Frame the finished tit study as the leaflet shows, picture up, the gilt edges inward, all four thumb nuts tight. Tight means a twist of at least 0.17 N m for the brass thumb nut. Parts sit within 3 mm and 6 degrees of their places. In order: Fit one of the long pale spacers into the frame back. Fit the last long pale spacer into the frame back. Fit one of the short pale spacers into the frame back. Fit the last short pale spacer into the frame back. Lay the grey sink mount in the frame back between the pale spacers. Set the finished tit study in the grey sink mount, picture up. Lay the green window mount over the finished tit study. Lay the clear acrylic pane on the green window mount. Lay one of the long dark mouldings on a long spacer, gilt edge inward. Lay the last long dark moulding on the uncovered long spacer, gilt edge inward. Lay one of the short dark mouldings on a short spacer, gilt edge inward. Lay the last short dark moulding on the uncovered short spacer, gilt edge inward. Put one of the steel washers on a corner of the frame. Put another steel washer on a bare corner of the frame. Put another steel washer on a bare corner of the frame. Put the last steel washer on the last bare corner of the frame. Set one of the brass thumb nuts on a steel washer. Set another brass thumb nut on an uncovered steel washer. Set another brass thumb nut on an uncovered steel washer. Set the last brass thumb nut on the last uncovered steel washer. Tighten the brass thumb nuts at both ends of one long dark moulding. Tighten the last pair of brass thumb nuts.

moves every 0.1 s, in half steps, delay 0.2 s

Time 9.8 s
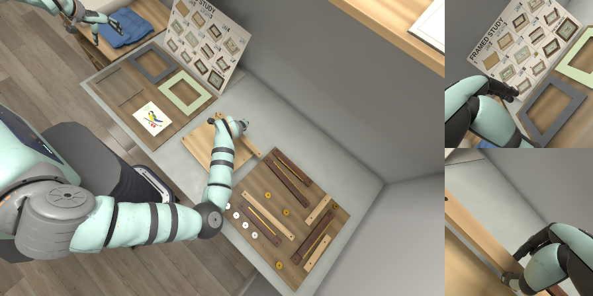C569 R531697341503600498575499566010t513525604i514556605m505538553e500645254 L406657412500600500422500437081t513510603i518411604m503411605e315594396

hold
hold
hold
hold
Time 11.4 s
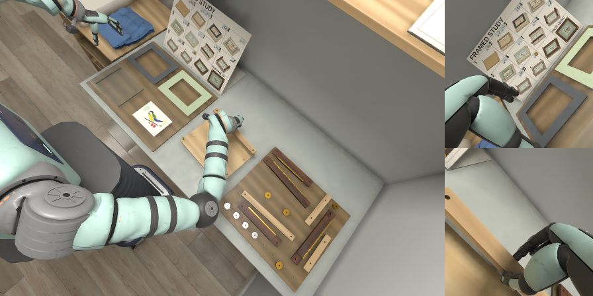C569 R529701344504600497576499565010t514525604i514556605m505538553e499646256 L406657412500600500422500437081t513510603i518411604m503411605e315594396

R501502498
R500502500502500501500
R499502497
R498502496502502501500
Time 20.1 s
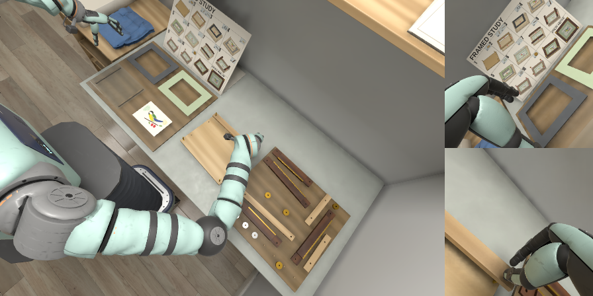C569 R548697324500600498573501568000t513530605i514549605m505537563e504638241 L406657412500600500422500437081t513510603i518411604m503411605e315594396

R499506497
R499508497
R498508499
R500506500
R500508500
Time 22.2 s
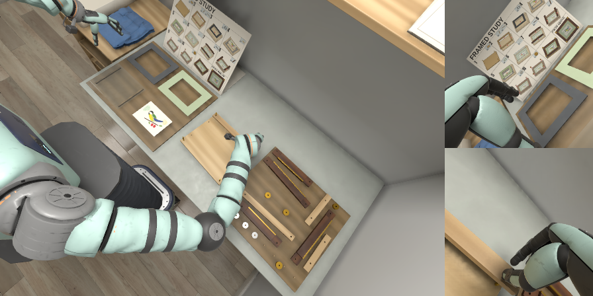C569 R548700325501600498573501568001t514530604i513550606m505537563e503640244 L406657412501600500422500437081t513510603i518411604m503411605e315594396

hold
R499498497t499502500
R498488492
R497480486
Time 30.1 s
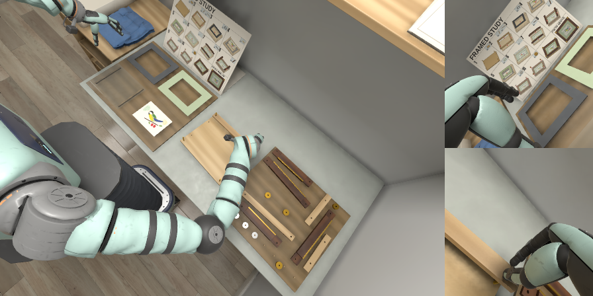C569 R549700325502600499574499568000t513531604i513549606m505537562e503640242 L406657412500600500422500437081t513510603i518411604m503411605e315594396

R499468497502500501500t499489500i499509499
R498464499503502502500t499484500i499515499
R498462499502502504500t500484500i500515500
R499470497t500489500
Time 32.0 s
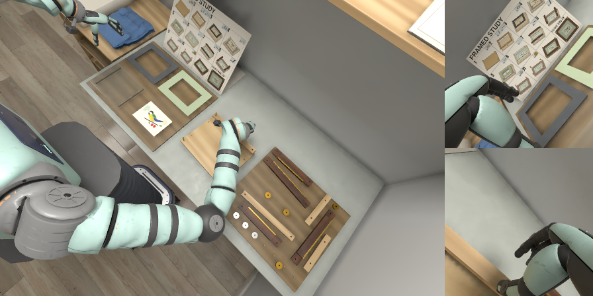C569 R537695337506600494575499566025t513513604i513565605m505537563e502642250 L406657412500600500422500437081t513510603i518411604m503411605e315594396

R461510536495500497500
R462510534495500497500
R463508535495500494500
R464508534495500494500
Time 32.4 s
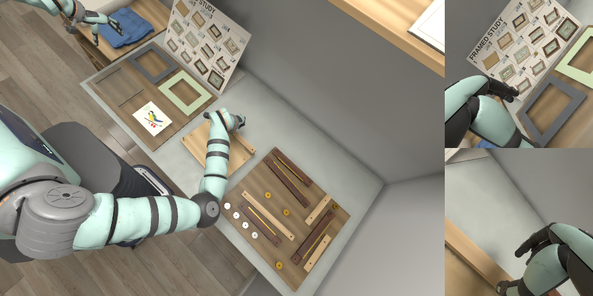C569 R530697344508599491575500566025t513513604i513565605m505537563e499646259 L406657412500600500422500437081t513510603i518411604m503411605e315594396

R476506520
hold
hold
hold
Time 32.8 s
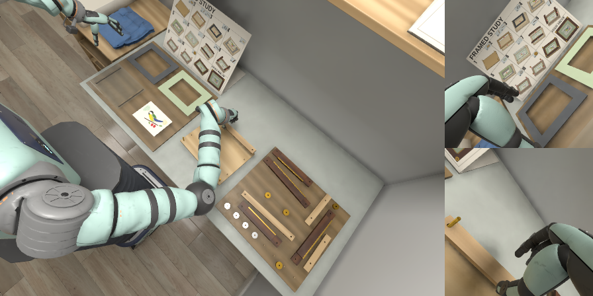C569 R525699349511599488575499566025t513513604i513565605m505537563e497648264 L406657413500600500422500437081t513510603i518411604m503411605e315594396

hold
R500514500t500503500i500498500e500498507
R500528500500502500500t500504500i500497500
R500532500t500508499i500493499m500500498
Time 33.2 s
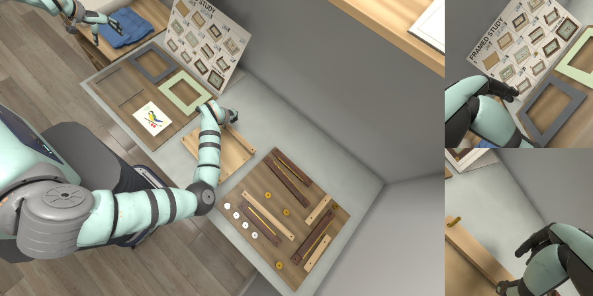C569 R525700349511599488575499566025t513513604i513565605m505537563e497647265 L406657412500600500422500437081t513510603i518411604m503411605e315594396

R500528500t500501500i500500501m500499500
R499520497t500505500i500496500m500500499
R499512497t500497501i500502501m500500501
R499506497
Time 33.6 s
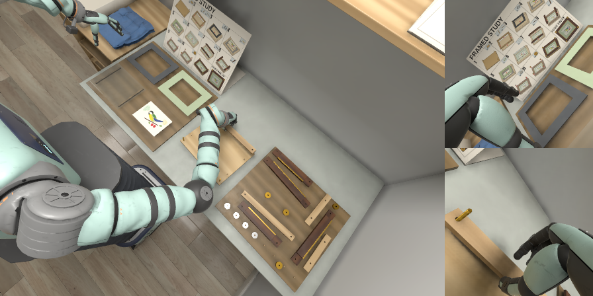C569 R525707350511599488576500566017t513519604i513561605m505536562e495649266 L406657412500600500422500437081t513510603i518411604m503411605e315594396

R499500497t500497500
hold
Rt500504500i500496500
Rt500505500i500494500
Rt500505500i500494500
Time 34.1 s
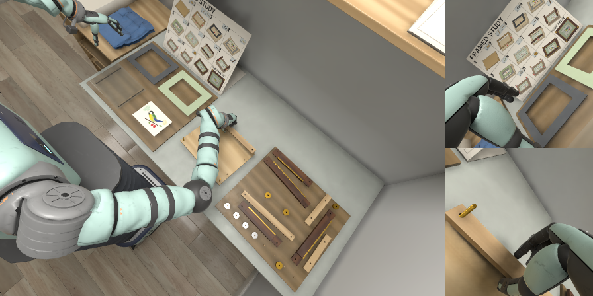C569 R525708349511599488575500566020t513517604i513562606m505536562e495650266 L406657412500600500422500437081t513510603i518411604m503411605e315594396

Rt500505500i500494500
Rt500504500i500494500
Rt500504500i500498499
Rt500503499i500494498
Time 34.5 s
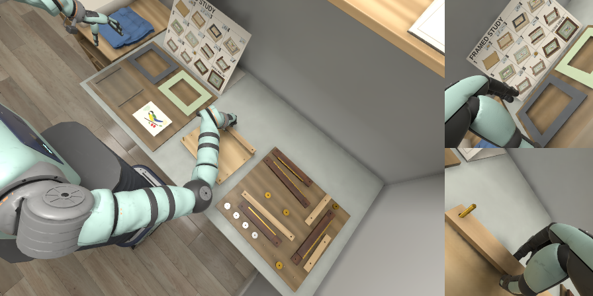C569 R525708349511599488575499566012t513522605i513557606m505536562e495650266 L406657412500600500422500437081t513510603i518411604m503411605e315594396

Rt500508498i501489497m500500498
Rt501513496i502485495m500500497
hold
Rt501513496i502485495m500500497
hold
Rm500500497
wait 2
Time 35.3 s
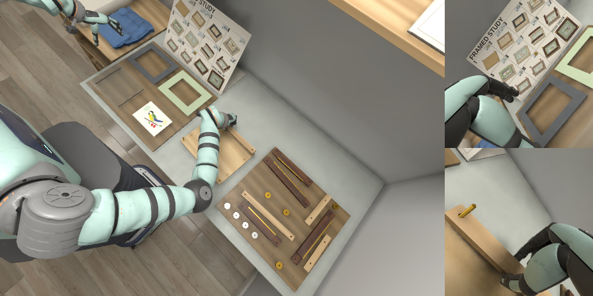C569 R525708350511599488575499566010t513523604i513555605m505537557e495650266 L406657412500600500422500437081t513510603i518411604m503411605e315594396

R499494497498500506500m500500498
R499490497498500511500
R501488498498500511500
R501488498499502509500m500500498
R501488498500502507500
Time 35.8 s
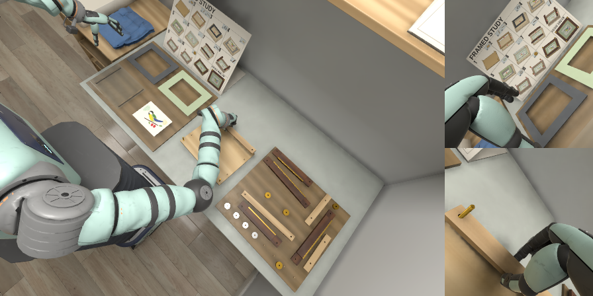C569 R525707349505599487575505566010t513523604i513554605m505537555e495648267 L406657412500600500422500437081t513510603i518411604m503411605e315594396

R501488498503500507500
R501488496504498505500
R499488497505500503500i502487496m500501499
R499488497505500503500
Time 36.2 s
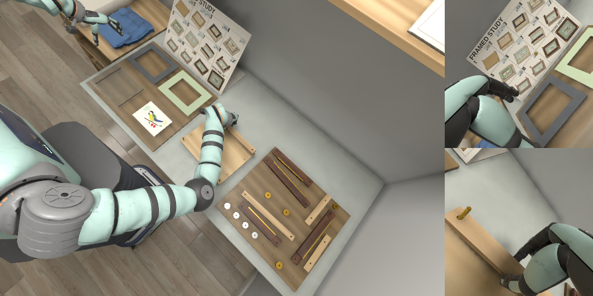C569 R526706349501599488575507565011t513522604i513554605m506537553e496648266 L406657412500600500422500437081t513510603i518411604m503411605e315594396

R501488496504500505500
R501486496504500505500
R499488497504500505500
R499490497504498505500
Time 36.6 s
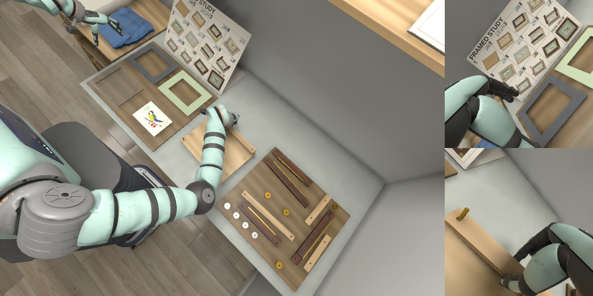C569 R526704349498600491575507566011t513522604i513554605m506538553e497647264 L406657412500600500422500437081t513510603i518411604m503411605e315594396

R501494498
R499496497503500502500
Ri501493498
R499500497502500501500
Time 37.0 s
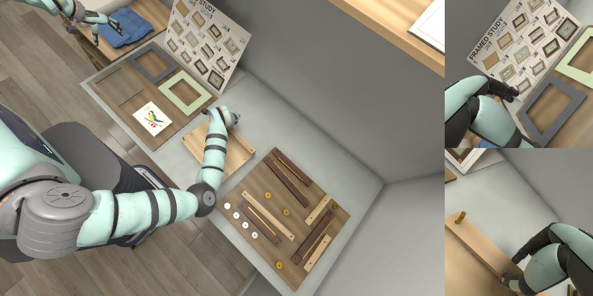C569 R526703349495600494574507566000t514533601i514543602m506538553e497647263 L406657412500600500422500437081t513510603i518411604m503411605e315594396

Rt499495503i499505503m500499510
R499500497t499496503i499504503
Rt499498503
Rt500503501i500498501
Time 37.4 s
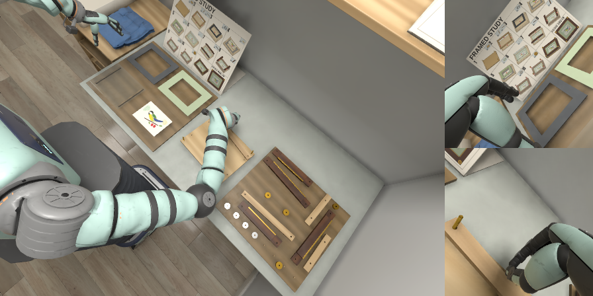C569 R526704349495600495574507566000t513531603i514545604m506536557e497647263 L406657412500600500422500437081t513510603i518411604m503411605e315594396

Rt500505500i500496500
hold
R498498492503506495500t500493500i499508500
R495502482508516491500t500487500i499515500
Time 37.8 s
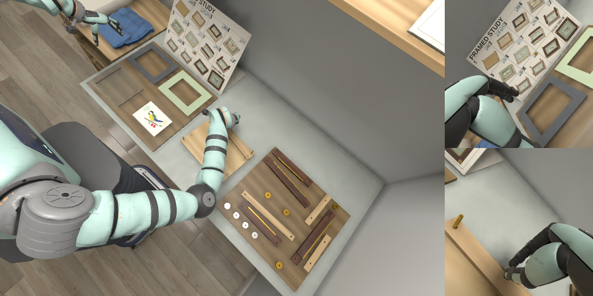C569 R526704349495600495574507566000t513533605i514545606m506537562e497647263 L406657412500600500422500437081t513510603i518411604m503411605e315594396

R494502481508516491500t500482500i499519500
hold
R499496497501502498500
hold
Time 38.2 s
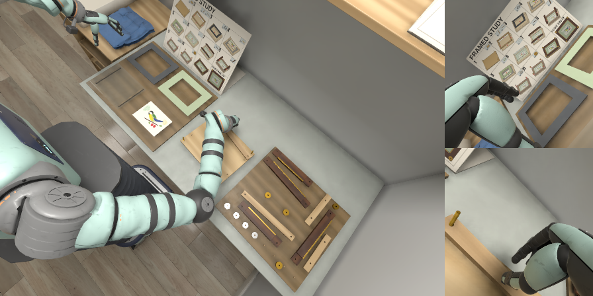C569 R525705346500600500580500560019t513518605i513562606m506537562e496650259 L406657412500600500422500437081t513510603i518411604m503411605e315594396

R499506497
R499516497t500499500
R499522497
R499520497
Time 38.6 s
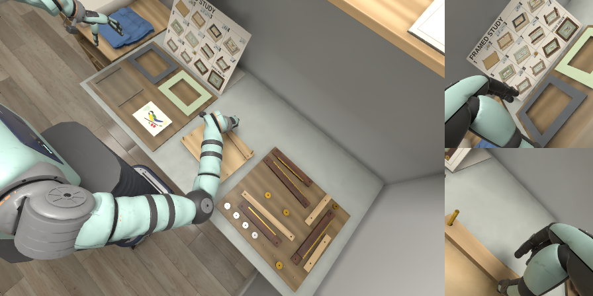C569 R525707347500600500580500560023t512515605i513564606m506537562e495651259 L406657412500600500422500437081t513510603i518411604m503411605e315594396

R498516499
R498514499
R498508499
R499502497
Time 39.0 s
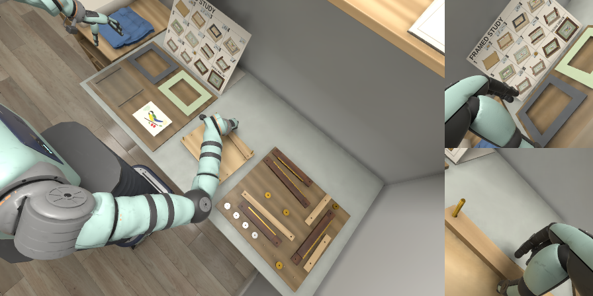C569 R525711347500600500580500560024t512514605i513564606m506537562e494652260 L406657412500600500422500437081t513510603i518411604m503411605e315594396

hold
Rt500501500i500499500
Rt500505500i500494500
hold
Rt500505500i500494500
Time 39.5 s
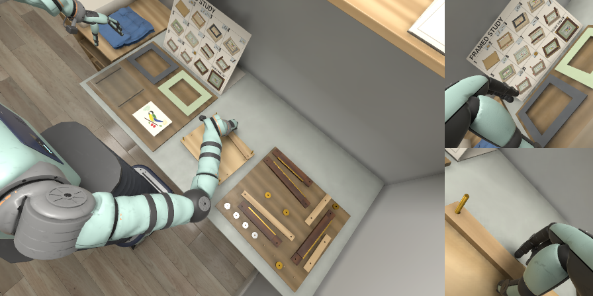C569 R525712346500600500580500560022t512515605i513563606m506537562e494652260 L406657412500600500422500437081t513510603i518411604m503411605e315594396

Rt500505500i500494500
Ri500499500
Rt500505500
Rt500505500
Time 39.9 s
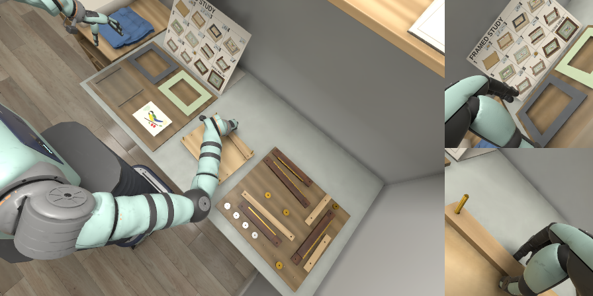C569 R525712347500600500580500560014t513521605i512559606m506537562e494652260 L406657412500600500422500437081t513510603i518411604m503411605e315594396

Rt500505500
Rt500503500
Rt501504498i501492498m500500499
Rt501507497i502488497m500500497
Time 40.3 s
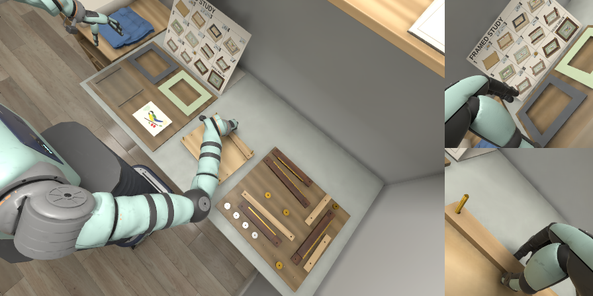C569 R525712346500600500580500560011t513525605i513560606m506537562e494652260 L406657412500600500422500437081t513510603i518411604m503411605e315594396

Rt501508497i502488497
Rt501511497i501489497m500500497
Rt501512497i501489497m500500497
Rt501513497i501488497
Rt501514496i502486496m500500497
hold
